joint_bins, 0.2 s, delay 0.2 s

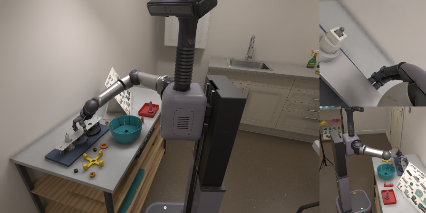R joints 89 49 71 95 -133 -60 85, 582 -190 75, 1 1 -100, 94 -34 1, 45, tips 12 10 105, 20 68 106, 5 68 105, -8 36 47. Torso joints 793. Base. Camera 136 623 688, 0 -88 -47, -100 -1 3

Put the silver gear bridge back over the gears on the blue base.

125 126 127 126 125 130 130 95 128 128 128 128 128 128 128 128 128 128 128 128 128 128 128 128
